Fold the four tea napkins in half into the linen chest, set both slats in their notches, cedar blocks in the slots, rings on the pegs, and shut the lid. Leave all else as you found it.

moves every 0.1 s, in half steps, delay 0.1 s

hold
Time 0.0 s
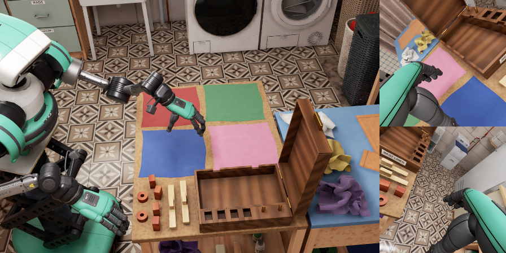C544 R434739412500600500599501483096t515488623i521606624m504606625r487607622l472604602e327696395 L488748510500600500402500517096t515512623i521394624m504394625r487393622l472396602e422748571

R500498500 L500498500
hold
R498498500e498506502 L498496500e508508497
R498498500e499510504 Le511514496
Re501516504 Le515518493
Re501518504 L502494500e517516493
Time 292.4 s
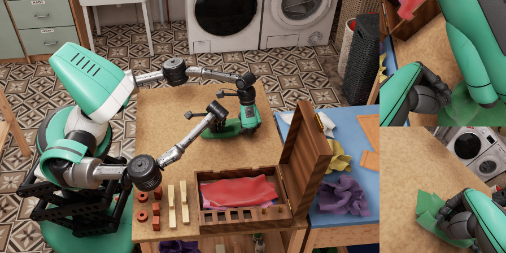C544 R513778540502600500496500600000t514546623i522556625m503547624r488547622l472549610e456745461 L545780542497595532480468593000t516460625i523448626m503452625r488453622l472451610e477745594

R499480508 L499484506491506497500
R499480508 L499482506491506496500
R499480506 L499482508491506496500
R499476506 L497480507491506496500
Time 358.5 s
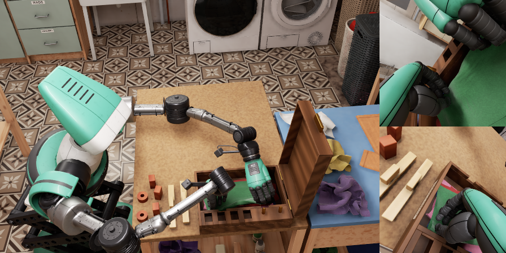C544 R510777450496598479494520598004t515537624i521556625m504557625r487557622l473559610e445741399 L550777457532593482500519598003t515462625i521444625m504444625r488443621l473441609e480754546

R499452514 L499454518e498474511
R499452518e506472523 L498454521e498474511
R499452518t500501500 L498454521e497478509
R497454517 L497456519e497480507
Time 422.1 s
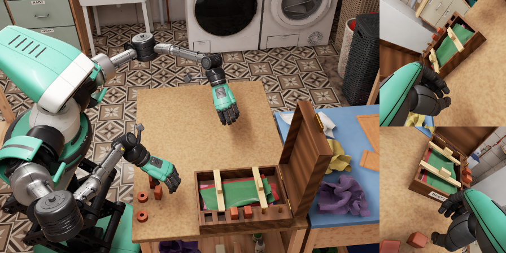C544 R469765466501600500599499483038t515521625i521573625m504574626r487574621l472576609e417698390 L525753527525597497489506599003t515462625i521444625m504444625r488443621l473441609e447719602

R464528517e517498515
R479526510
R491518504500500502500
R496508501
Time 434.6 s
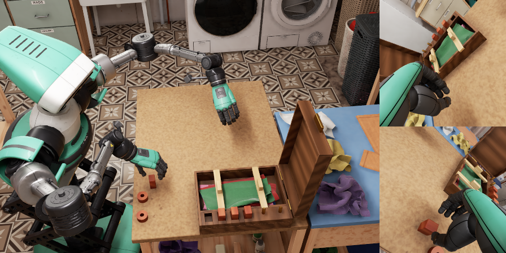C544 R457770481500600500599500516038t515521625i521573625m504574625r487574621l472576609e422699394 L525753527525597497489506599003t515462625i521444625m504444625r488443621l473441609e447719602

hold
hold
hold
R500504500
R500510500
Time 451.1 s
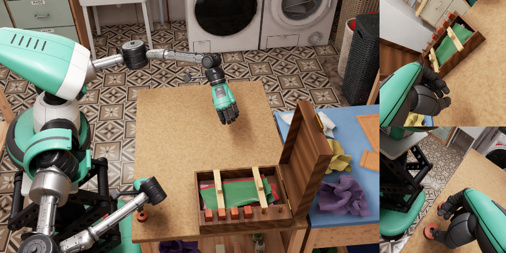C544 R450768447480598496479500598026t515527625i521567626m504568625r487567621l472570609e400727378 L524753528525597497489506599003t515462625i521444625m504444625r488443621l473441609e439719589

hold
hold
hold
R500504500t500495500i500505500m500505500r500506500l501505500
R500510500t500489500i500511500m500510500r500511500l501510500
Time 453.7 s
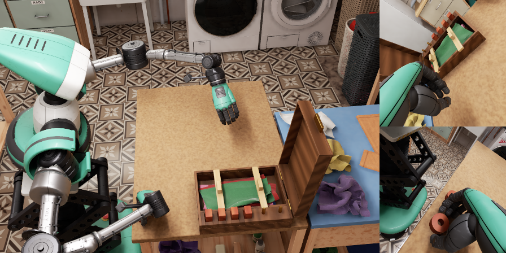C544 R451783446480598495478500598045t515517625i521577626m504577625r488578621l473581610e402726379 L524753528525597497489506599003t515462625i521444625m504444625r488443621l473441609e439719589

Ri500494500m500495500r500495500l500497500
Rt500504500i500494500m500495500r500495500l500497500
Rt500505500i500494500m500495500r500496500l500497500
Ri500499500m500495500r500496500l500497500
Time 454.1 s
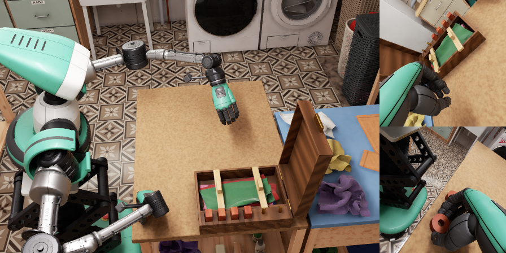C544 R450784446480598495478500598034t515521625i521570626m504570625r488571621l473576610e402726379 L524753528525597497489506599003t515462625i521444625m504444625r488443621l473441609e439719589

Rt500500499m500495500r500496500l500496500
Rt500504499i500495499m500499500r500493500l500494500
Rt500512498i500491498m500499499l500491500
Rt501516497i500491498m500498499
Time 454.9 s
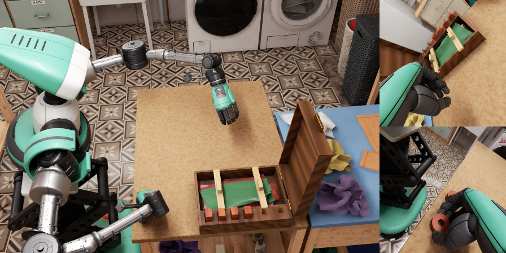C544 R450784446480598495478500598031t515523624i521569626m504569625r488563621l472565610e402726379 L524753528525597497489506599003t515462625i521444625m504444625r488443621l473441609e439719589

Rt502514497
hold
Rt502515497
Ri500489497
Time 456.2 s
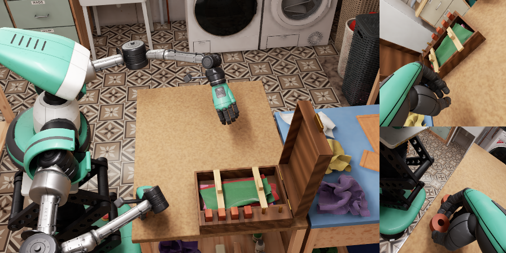C544 R451777446480598496481500598031t515523624i522569626m504569625r488563621l472565610e401726378 L524753528525597497489506599003t515462625i521444625m504444625r488443621l473441609e439719589

R528464499500522502500e502506502
R530464499500524502500
R532460498500526500500
R532458498500528500500
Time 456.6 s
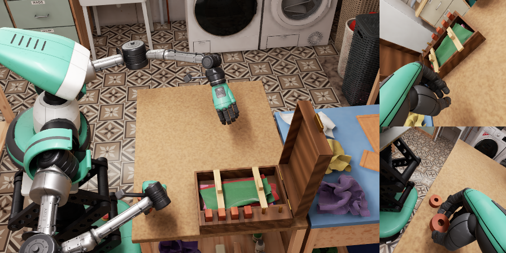C544 R457769446479598499495500600031t515523624i522569626m504569625r488563621l472565610e401727379 L524753528525597497489506599003t515462625i521444625m504444625r488443621l473441609e439719589

R535464500500528500500
R536474497500530500500
R538482495500530498500
R536486497500530498500
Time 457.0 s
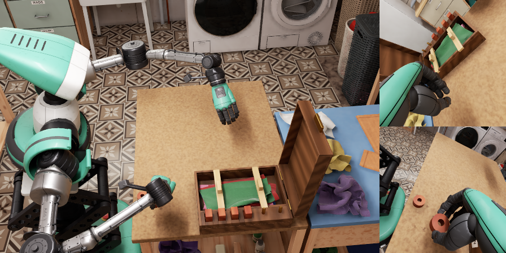C544 R465761446479598504519500598031t515523624i522569626m504569625r488563621l472565610e402726379 L524753528525597497489506599003t515462625i521444625m504444625r488443621l473441609e439719589

R538490497500532500500
R540490497500534500500
R540490495500534500500
R540490495502534498500
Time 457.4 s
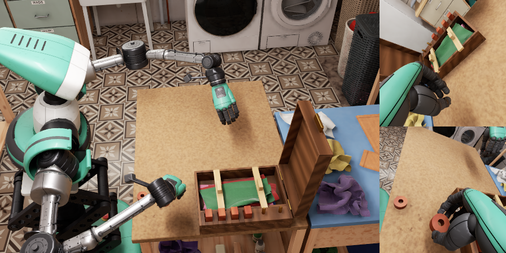C544 R473759445480598508539500592031t515523624i522569626m504569625r488563621l472565610e403725379 L524753528525597497489506599003t515462625i521444625m504444625r488443621l473441609e439719589

R542490494502534498500
R542490496500536500500t503518496m500495498
R542488496500536500500
R544488496500536498500
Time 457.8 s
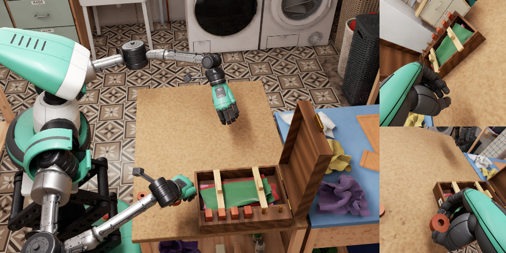C544 R482757444483598513561500579031t515523624i522569626m504569625r488563621l472565610e404724379 L524753528525597497489506599003t515462625i521444625m504444625r488443621l473441609e439719589

R544490496500536498500
R542492496500538500500
R542494496500538500500
R544496496500538498500
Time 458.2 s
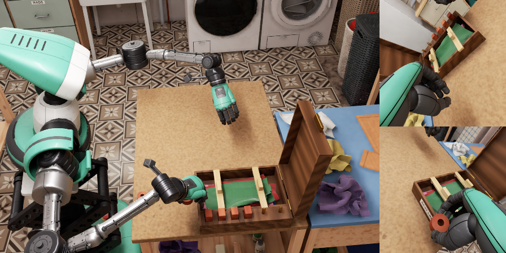C544 R492755444488598517582500557031t516523625i521569626m504568625r488563621l472565610e408723379 L524753528525597497489506599003t515462625i521444625m504444625r488443621l473441609e439719589

R544498496500538498500
R544500496500538500500
R544500496500538500500
R542498496500538498500
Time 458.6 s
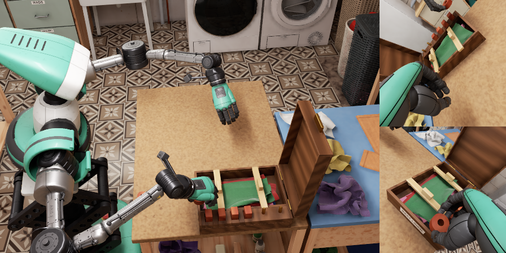C544 R502755443493598520595501532031t516523625i521569626m504568625r488563621l472565610e413721380 L524753528525597497489506599003t515462625i521444625m504444625r488443621l473441609e439719589

R542498496500538498500
R542500496500538498500
R542500496500538500500
R542498496500538500500t501518496
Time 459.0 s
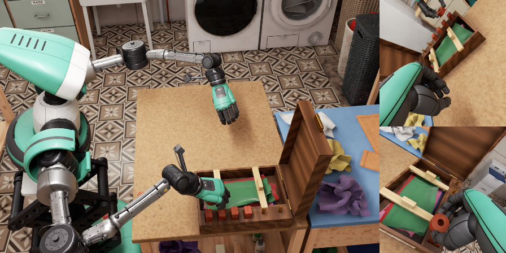C544 R511755442499598521600500505031t516523625i521569626m504568625r488563621l472565610e419720382 L524753528525597497489506599003t515462625i521444625m504444625r488443621l473441609e439719589

R542498496500536500500
R542498496500536498500e539484515
R542500496500536498500e542482519
R542500498500536498500
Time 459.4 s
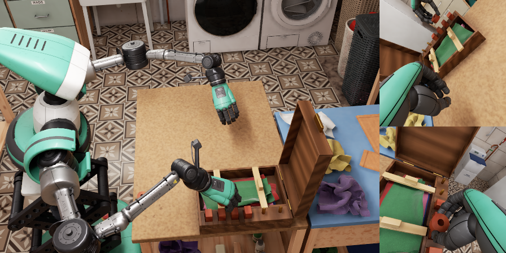C544 R520755441503598521598500482031t516523625i521569626m504568625r488563621l472565610e425718385 L524753528525597497489506599003t515462625i521444625m504444625r488443621l473441609e439719589

R543504500498534500500
R545500502500534500500
R545502504500534500500
R545504504500532500500
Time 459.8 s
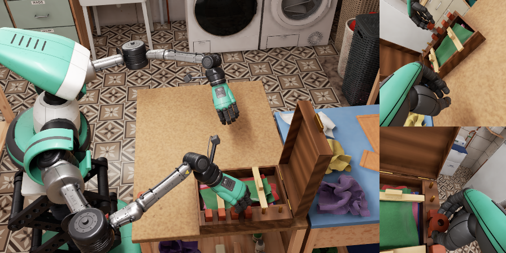C544 R529755441509598519590500457031t516523625i521569626m504568625r488563621l472565610e434715390 L525753528525597497489506599003t515462625i521444625m504444625r488443621l473441609e439719589

R543502502500532500500
R541502503500532498500
R539502503498530498500e540484540
R539502503498528500500
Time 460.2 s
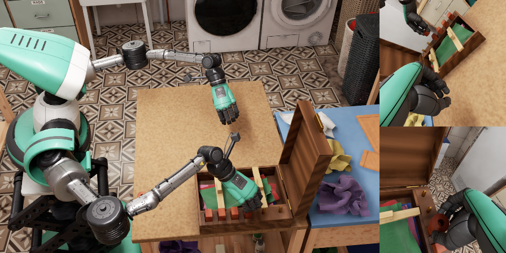C544 R540757441513598516576500435031t516523625i521569626m504568625r488563621l472565610e446712400 L524753528525597497489506599003t515462625i521444625m504444625r488443621l473441609e439719589

R539500503500526500500
R535504502500526500500
R533504502500526498500
R533504502500524498500
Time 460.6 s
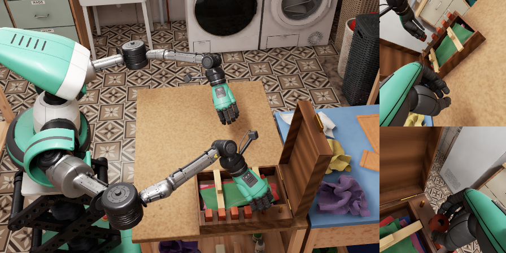C544 R548757442516598513562500421031t516523625i521569626m504568625r488563621l472565610e454711409 L524753528525597497489506599003t515462625i521444625m504444625r488443621l473441609e439719589

R537506503500520500500t500518496
R543512502500518500500
R545514502500516500500
R543514502500514498500
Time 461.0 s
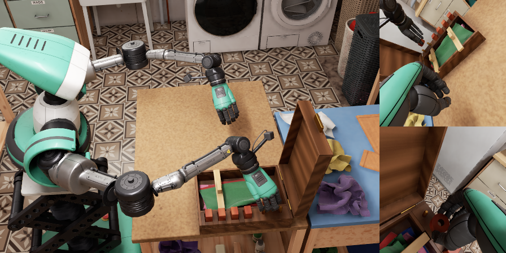C544 R557759442518598511549501413031t515523625i521569626m504569625r488563621l472565610e460712420 L524753528525597497489506599003t515462625i521444625m504444625r488443621l473441609e439719589

R531510502500510498500
R514506501
hold
hold
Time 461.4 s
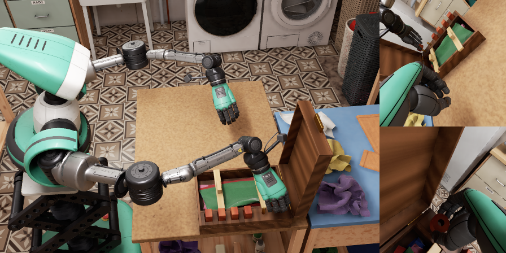C544 R562761442518598510544500410031t515523625i521569626m504569625r488563621l472565610e463713426 L525753528525597497489506599003t515462625i521444625m504444625r488443621l473441609e439719589

hold
R504500499t503518495i499488497
R506500497
R508502497
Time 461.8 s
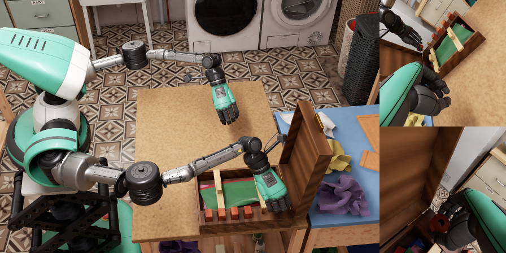C544 R562761442519598510544500410031t515523625i521569626m504569625r488563621l472565610e463713426 L524753528525597497489506599003t515462625i521444625m504444625r488443621l473441609e439719589

R508502497
R508502499
R506502499
R504502497
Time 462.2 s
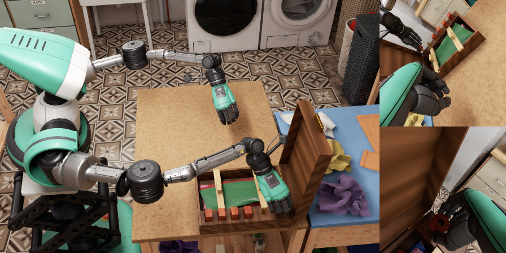C544 R564762442519598510544500410031t516523624i521569626m504569625r488563621l472565610e464714427 L524753528525597497489506599003t515462625i521444625m504444625r488443621l473441609e439719589

hold
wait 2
R498500500
R498502500
R498506500
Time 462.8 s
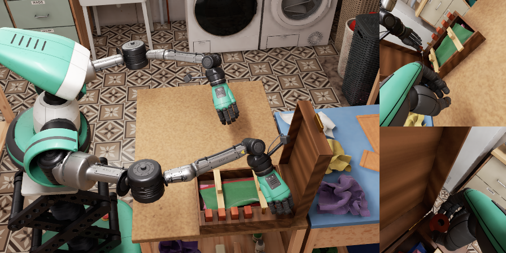C544 R564763441519598510544500410031t516523624i521569626m504569625r488563621l472565610e464714428 L524753528525597497489506599003t515462625i521444625m504444625r488443621l473441609e439719589

R500508500t501517496
R500508500
R500506500
R498506500
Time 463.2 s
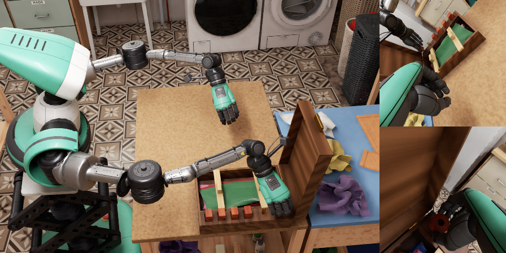C544 R564764441519598510544500410031t516523624i521569626m504569625r488563621l472565610e464715428 L524753528525597497489506599003t515462625i521444625m504444625r488443621l473441609e439719589

R498504500
hold
R500500500
hold
hold
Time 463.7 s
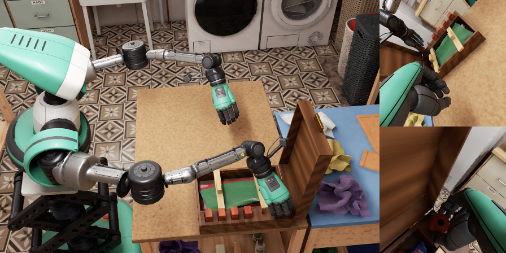C544 R564765441519598510544500410031t515523624i521569626m504569625r488563621l472565610e464715428 L524753528525597497489506599003t515462625i521444625m504444625r488443621l473441609e439719589

R500502500
R500506500
R498508500
R498510500
R500512500
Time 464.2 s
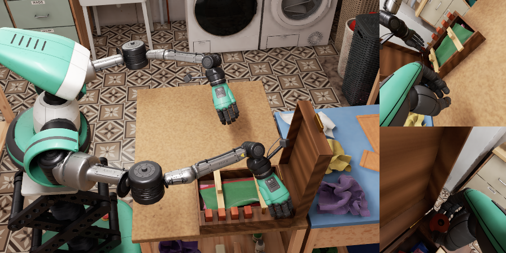C544 R564767441519598510544500410031t515523624i521569626m504569625r488563621l472565610e464716428 L524753528525597497489506599003t515462625i521444625m504444625r488443621l473441609e439719589

R500512500
R500508500e500496502
R500506500
hold
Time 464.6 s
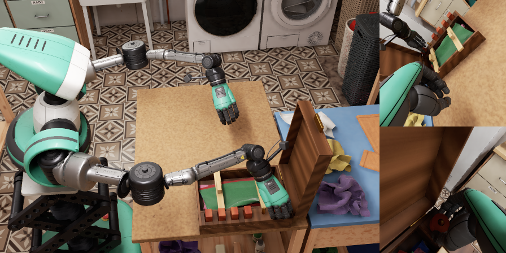C544 R565769441519598509544500410031t515523624i521569626m504569625r488563621l472565610e464716428 L525753528525597497489506599003t515462625i521444625m504444625r488443621l473441609e439719589

R498502500
hold
hold
Rt501513497i499491498m500496499
Rt500504499i500497499m500499499
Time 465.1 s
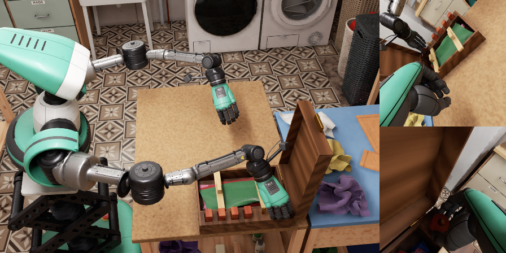C544 R564770441519598510544500410031t515523624i521569626m504569625r488563621l472565610e464716428 L524753528525597497489506599003t515462625i521444625m504444625r488443621l473441609e439719589

Rt500499500i500501500m500501500r500501500l500501500
Rt500499500i500501500m500501500r500502500l500502500
Rt500499500i500502500m500502500r500503500l500503500
Rt500498500i500502500m500503500r500503500l500503500
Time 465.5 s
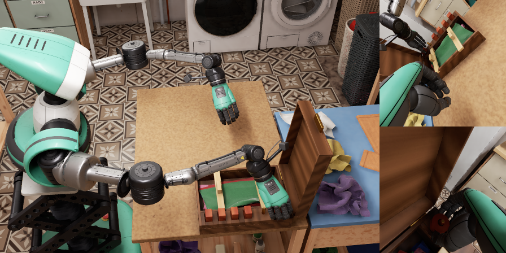C544 R564770441519598510544500410034t515521624i521571626m504570625r488564621l472566610e464716428 L524753528525597497489506599003t515462625i521444625m504444625r488443621l473441609e439719589

Rt500495500i500505500m500505500r500507500l500506500
Rt500497500i500504500r500510500l500511500
Ri500502500
hold
